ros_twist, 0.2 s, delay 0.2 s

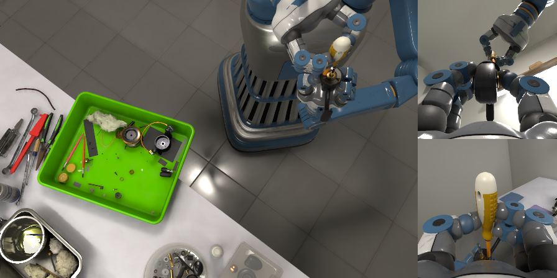R 439 -174 465, 90 41 -14, 35 -87 -34, 12, tips 0 -18 107, 16 17 109, -15 16 109. L 414 -126 323, 6 -18 98, -33 -93 -15, 23, tips 0 23 115, 15 -22 117, -15 -22 117. Camera 687 -402 901, -31 4 -95, 14 99 0

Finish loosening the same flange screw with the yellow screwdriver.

right_twist: {linear: {x: 0.004, y: 0.001, z: 0.003}, angular: {x: 0.00, y: 0.00, z: 0.00}}
right_gripper: {position: 0.000}
right_thumb: {thumb_x: 0.000, thumb_y: 0.000, thumb_z: 0.000}
right_index: {index_x: 0.000, index_y: 0.000, index_z: 0.000}
right_middle: {middle_x: 0.000, middle_y: 0.000, middle_z: 0.000}
left_twist: {linear: {x: -0.001, y: 0.001, z: 0.002}, angular: {x: 0.00, y: 0.00, z: 0.00}}
left_gripper: {position: 0.007}
left_thumb: {thumb_x: 0.000, thumb_y: 0.000, thumb_z: 0.000}
left_index: {index_x: 0.000, index_y: 0.000, index_z: 0.000}
left_middle: {middle_x: 0.000, middle_y: 0.000, middle_z: 0.000}
